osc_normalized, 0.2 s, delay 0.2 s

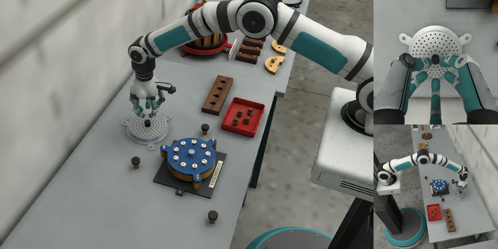R 747 -17 100, -1 0 -100, 76 64 -1, 33, tips 0 -25 146, 24 -8 147, 14 20 147, -14 20 147, -24 -8 147. Base. Camera 230 870 1010, 27 -67 -69, -92 -39 2

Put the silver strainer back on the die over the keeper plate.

[0.001, -0.002, -0.002, 0.000, 0.000, 0.000, 0.58, 0.000, 0.000, 0.000, 0.000, 0.000, 0.000, 0.000, 0.000, 0.000, 0.000, 0.000, 0.000, 0.000, 0.000, 0.000, 0.000, 0.000, 0.000]
